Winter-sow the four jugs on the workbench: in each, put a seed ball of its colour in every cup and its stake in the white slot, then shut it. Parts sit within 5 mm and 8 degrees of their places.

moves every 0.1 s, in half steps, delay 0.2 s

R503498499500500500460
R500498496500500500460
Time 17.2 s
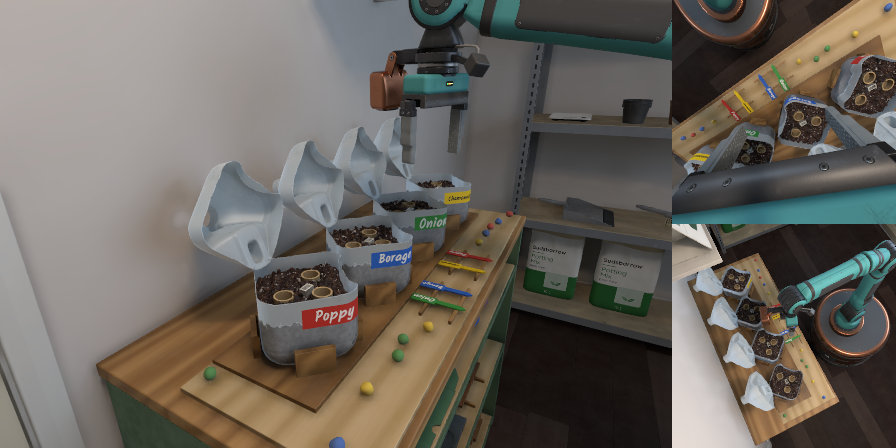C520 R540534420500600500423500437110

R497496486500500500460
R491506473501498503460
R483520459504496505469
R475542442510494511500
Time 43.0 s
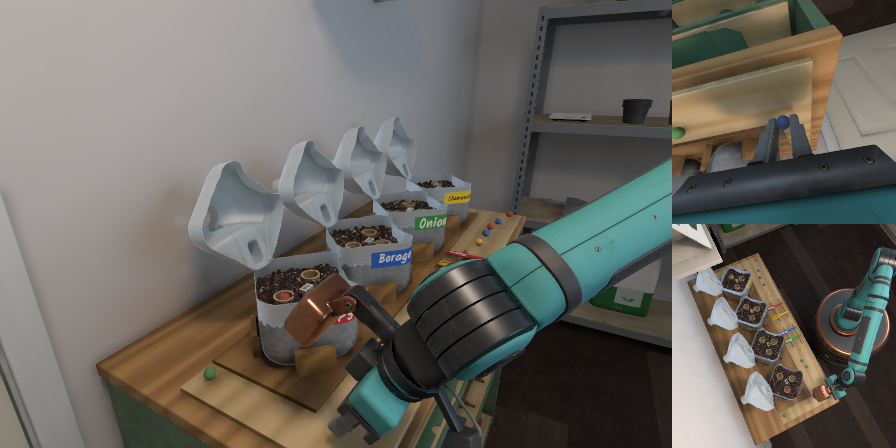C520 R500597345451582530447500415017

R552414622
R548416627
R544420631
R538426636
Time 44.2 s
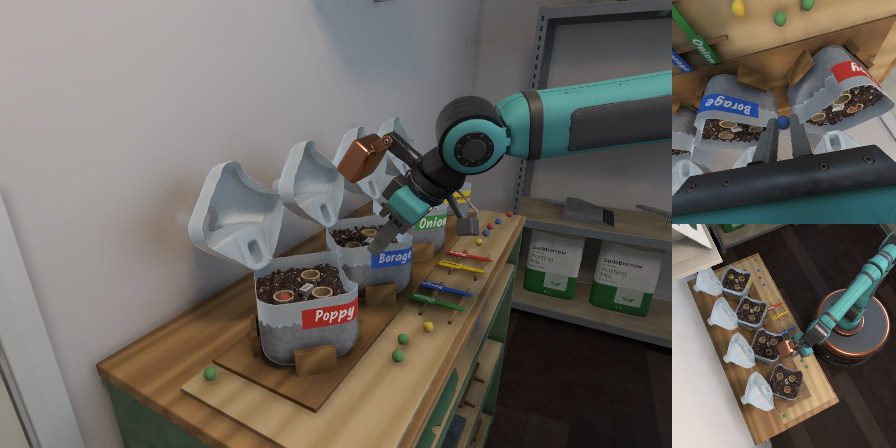C520 R515567406451582530447500415017

R499522650
R501528635
R502532614
R504530585
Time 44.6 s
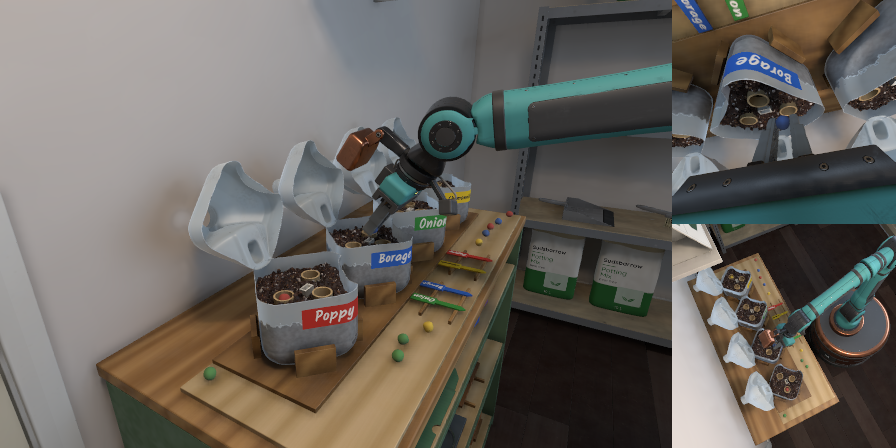C520 R515569430451582530447500415017

R505528557
R504520531
R503510514
hold
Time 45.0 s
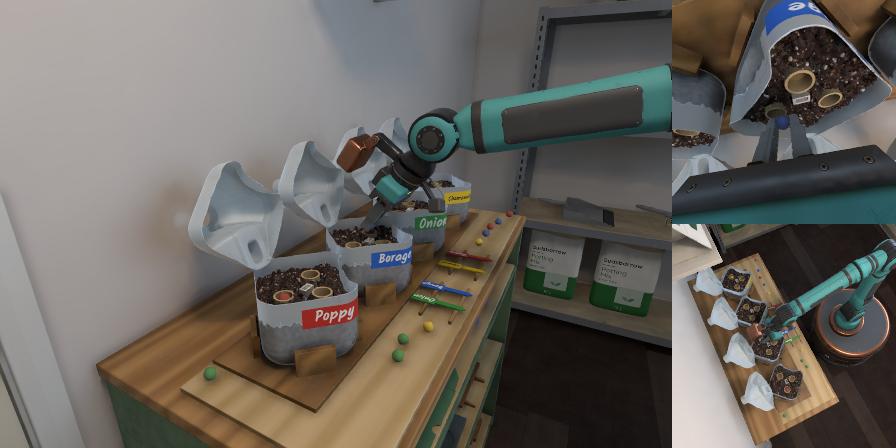C520 R515574445451582530447500415017

hold
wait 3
R501498498
hold
hold
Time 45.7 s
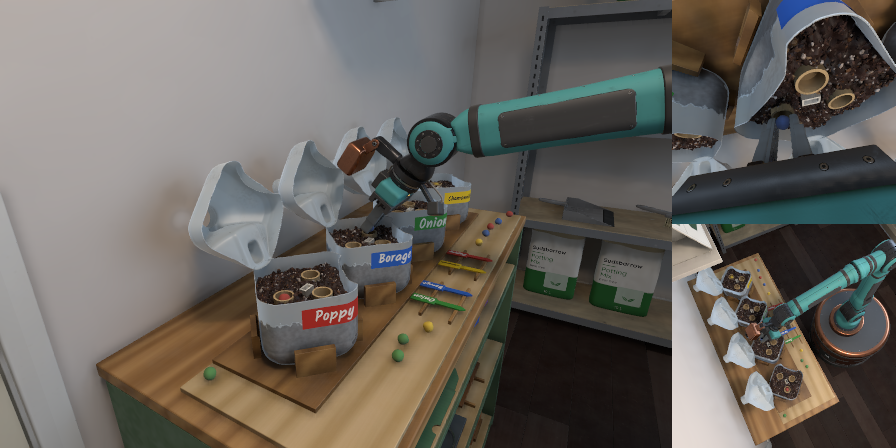C520 R515576447451582530447500415017

R501498498500500500512
hold
hold
hold
R505488496
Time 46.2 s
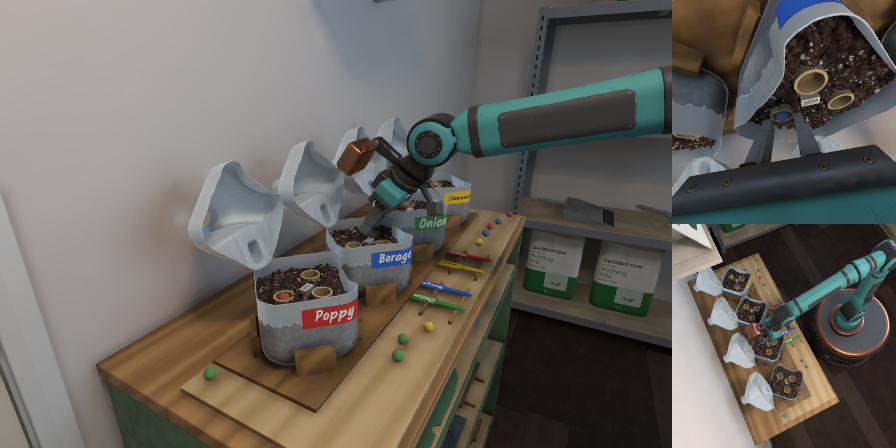C520 R515576447452582530447500415029

R509474489
R520458472
R534448448
R549450422
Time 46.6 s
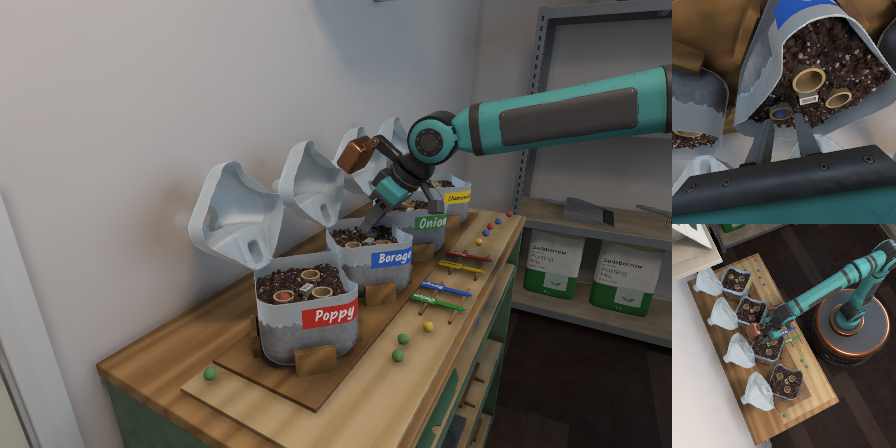C520 R515574446451582530447500415029

R561460399
R567478384
R570498376
R567520374
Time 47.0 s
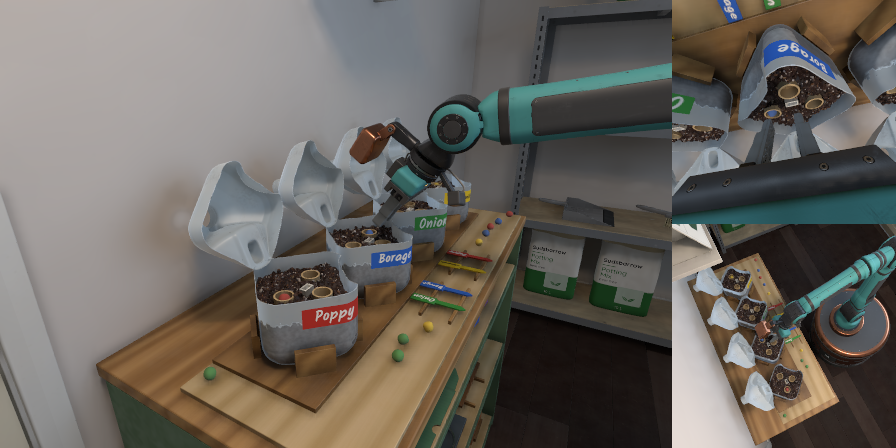C520 R522567434451582531447500415029

R561540375
R555560381
R548578389
R540590402
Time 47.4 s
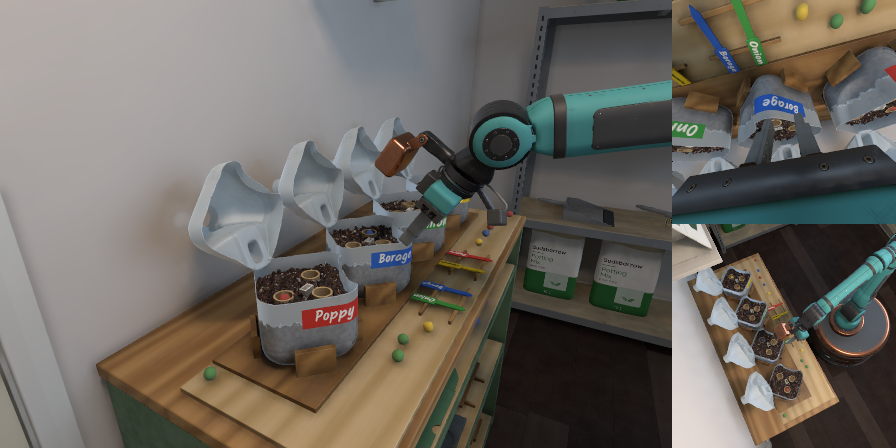C520 R532571415451582531447500415029

R528596416
R519590439
R509580459
R503560476
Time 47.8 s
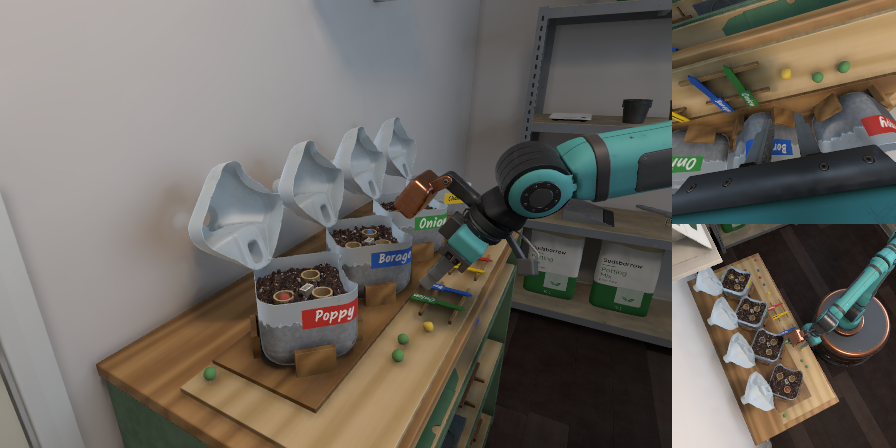C520 R537584400451582531447500415029

hold
hold
hold
hold
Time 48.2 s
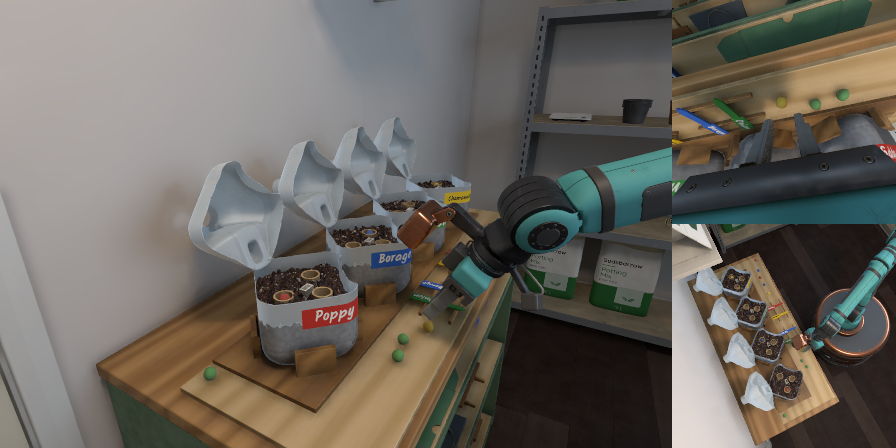C520 R538594397452582531447500415029

hold
R499512502
R496526502
R493538503
R492542505
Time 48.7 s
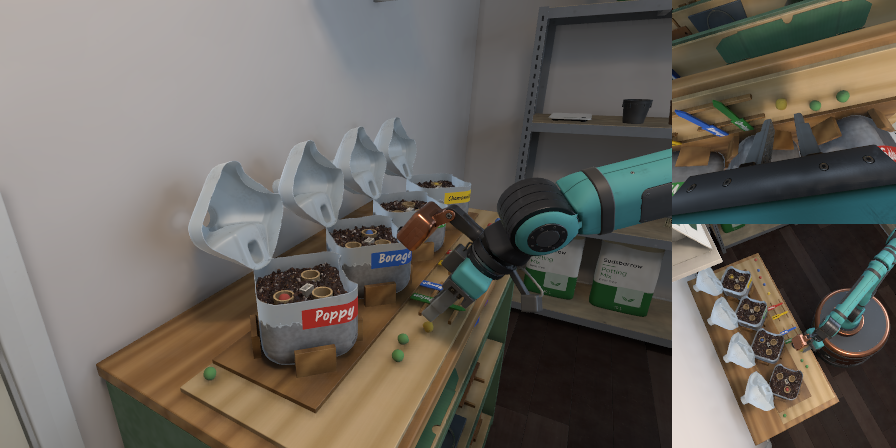C520 R538595397451582530447500415029

R495536504
R495528504
hold
hold
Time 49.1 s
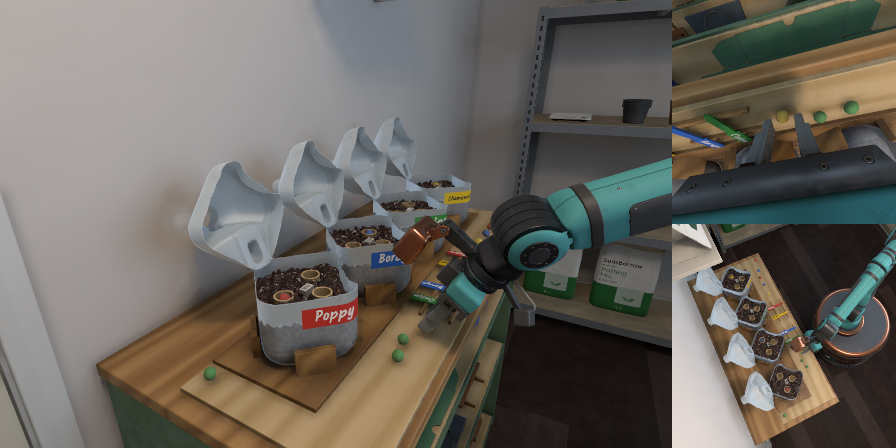C520 R537601397452582530447500415029

hold
R503500499500500500497
hold
R503498499500500500497
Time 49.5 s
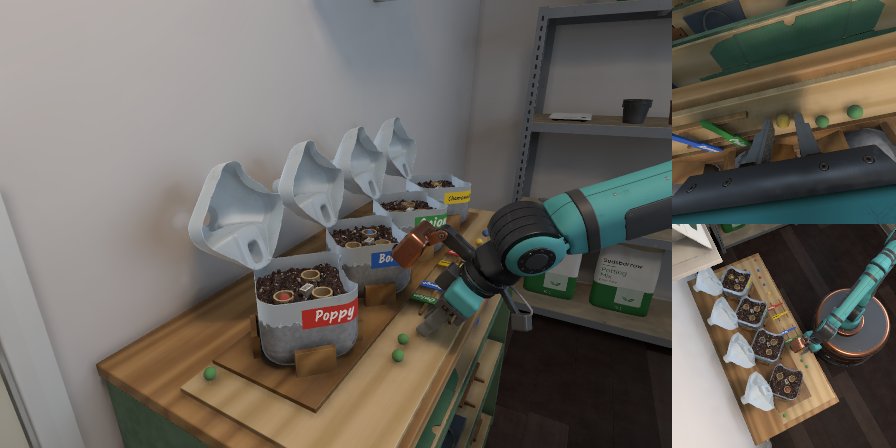C520 R536603398451582530447500415026

hold
R501498498502500501497
R501498498
R501498498500500500497
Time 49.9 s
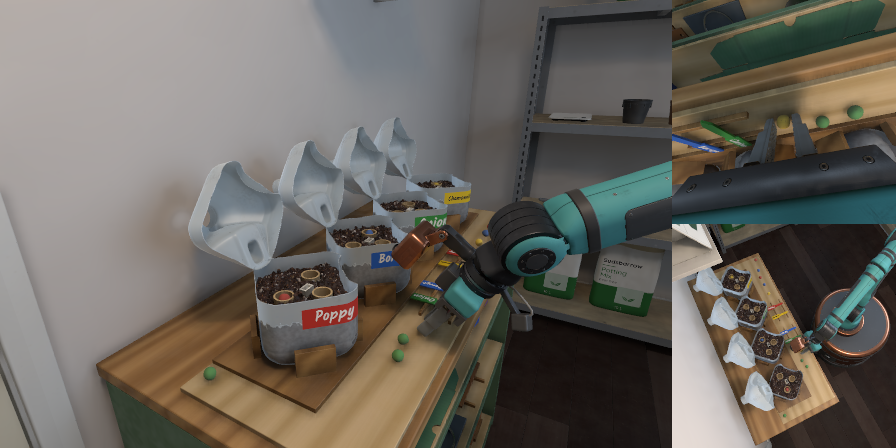C520 R536603398452582530447500415020

hold
R501498498500500500497
hold
R502496501
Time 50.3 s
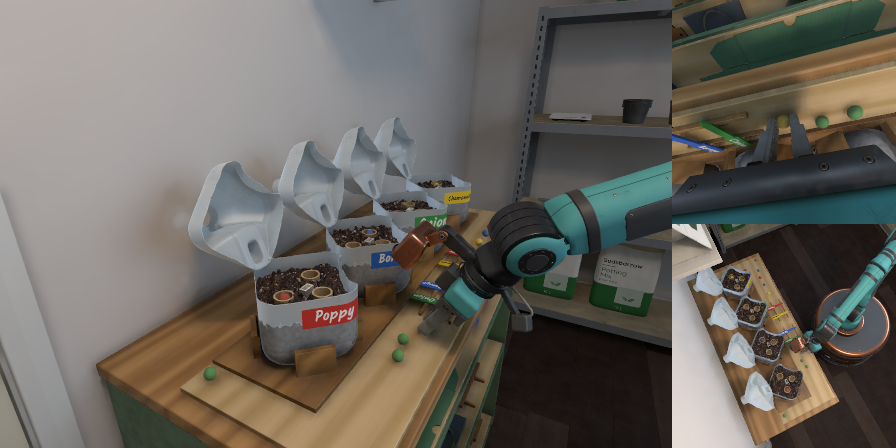C520 R536603398451582530447500415017

R505484510
R510468522
R516452543
R521442565
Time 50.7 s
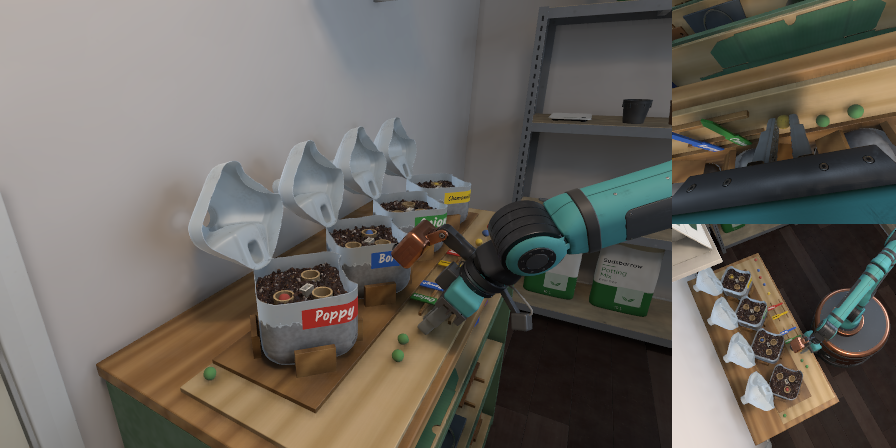C520 R536602398451582531447500415017

R525432589
R529428608
R532424619
R535424625
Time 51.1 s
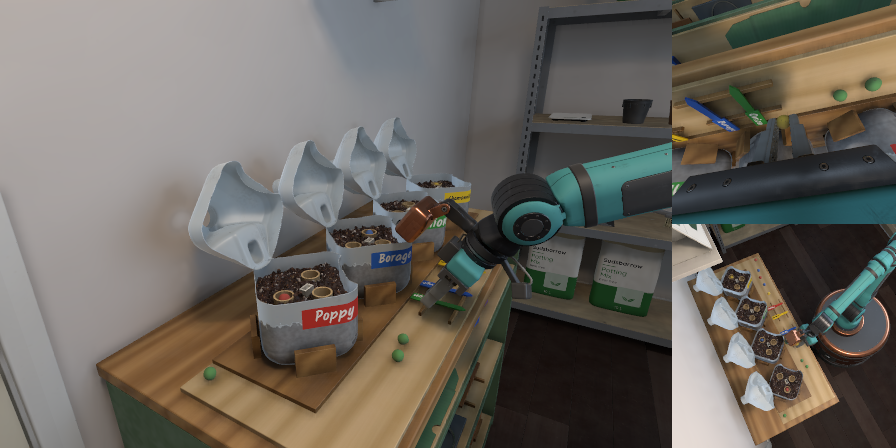C520 R539594408451582530447500415017

R536426628
R535430630
R534432632
R533436633
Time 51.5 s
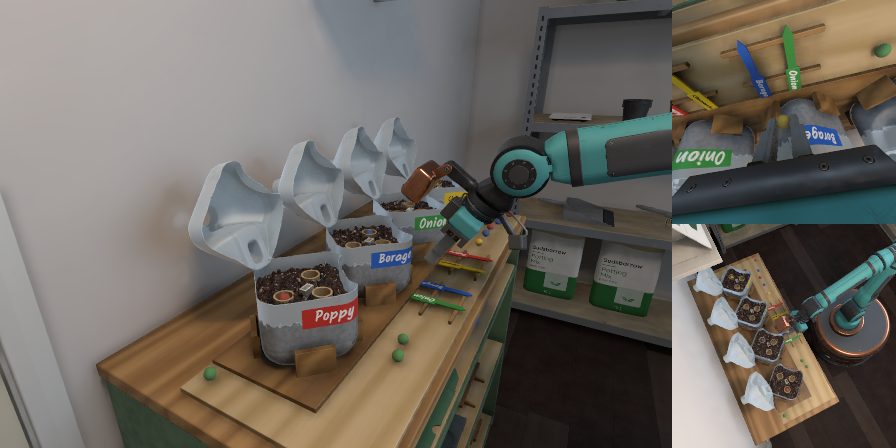C520 R544582428451582530447500415017

R533440636
R534446639
R533450640
R532456642
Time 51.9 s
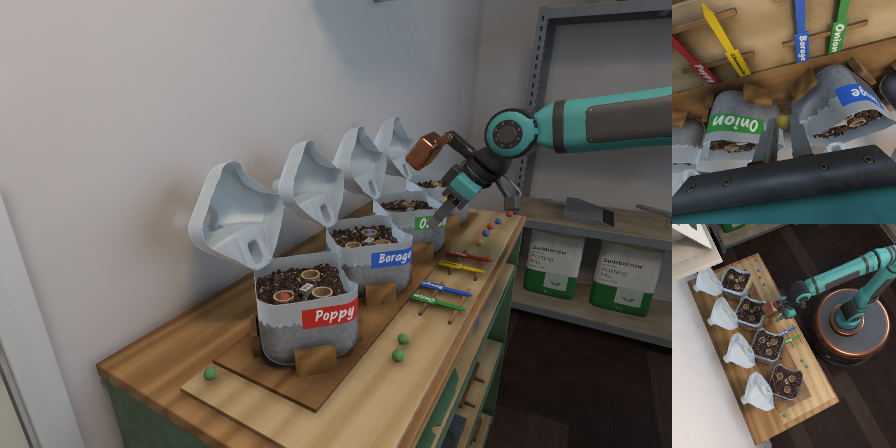C520 R549573448451582530447500415017

R531464644
R530472646
R530480646
R529490647
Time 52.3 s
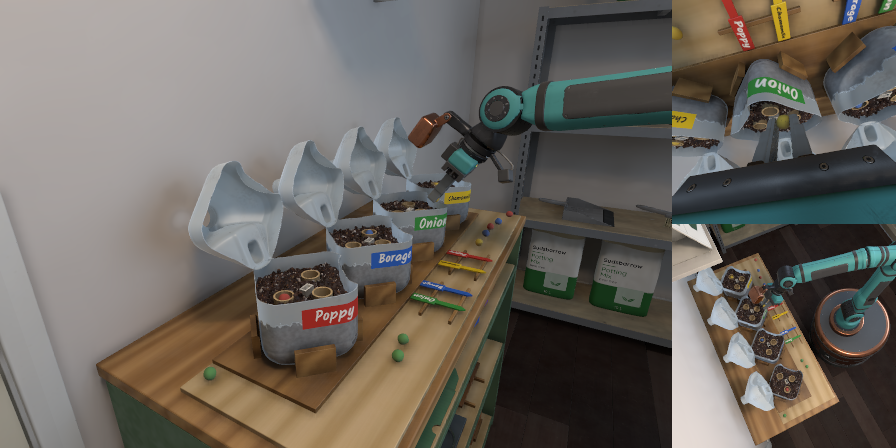C520 R554566470451582530447500415017

R529500647
R527512646
R524524642
R521532636
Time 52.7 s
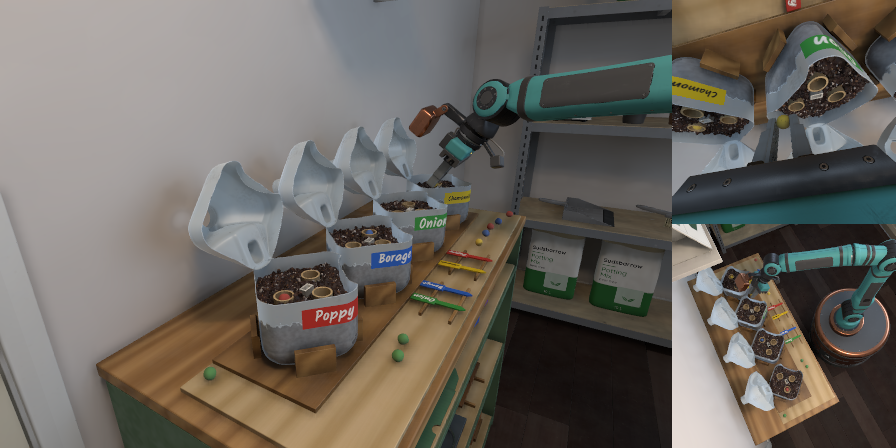C520 R558565493451582530447500415017

R518538619
R514542598
R511540570
R506534544
